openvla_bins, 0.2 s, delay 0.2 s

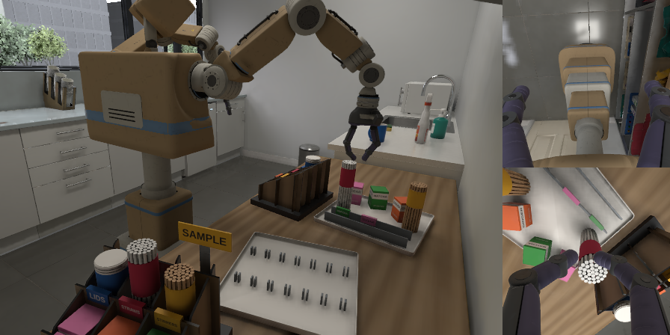R 328 -35 927, -4 95 31, -100 -2 -6, 17, tips 0 -17 146, 0 16 146. L -157 -252 1338, -3 95 32, 85 19 -49, 126, tips 0 75 146, 0 -74 147. Base. Camera 1309, 3 -95 -32

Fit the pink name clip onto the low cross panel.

135 164 126 129 82 112 35 128 128 128 128 128 128 128 128 128 128 128 128 255 128 128 128 128 128 128 128 128 128
